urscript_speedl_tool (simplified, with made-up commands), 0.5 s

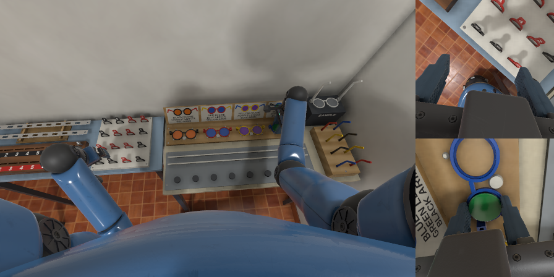R 339 777 479, 0 100 0, 7 0 -100, 45. L -420 645 248, -22 93 31, 81 0 58, 94. Base. Camera 801, 0 88 47, 100 0 0

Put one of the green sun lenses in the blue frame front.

right: speedl(in_tool([0.000, 0.000, 0.001, 0.00, 0.00, 0.00]), a=5)
right: rq_move(93)
left: speedl(in_tool([0.000, 0.000, 0.000, 0.00, 0.00, 0.00]), a=5)
left: rq_move(0)
set_base([0.000, 0.000, 0.000])
